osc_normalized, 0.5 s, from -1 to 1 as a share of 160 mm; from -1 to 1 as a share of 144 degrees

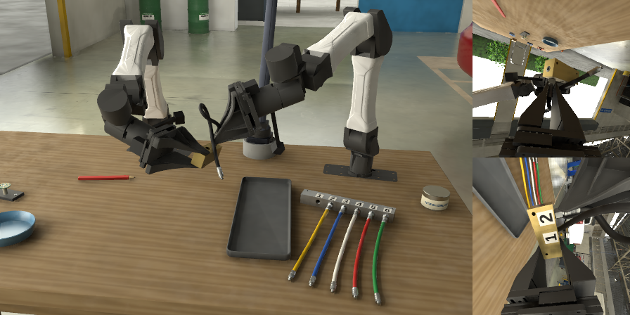R 474 -22 1029, 17 93 -31, -4 33 94, 30. L 420 -1 1053, 37 -86 -34, 90 43 -11, 11. Camera 1331 275 1420, -89 -23 -40, -26 97 1

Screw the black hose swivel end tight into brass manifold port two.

[-0.002, 0.001, 0.002, 0.001, 0.001, 0.001, 0.50, 0.007, 0.016, -0.002, 0.010, -0.065, -0.232, 0.31]
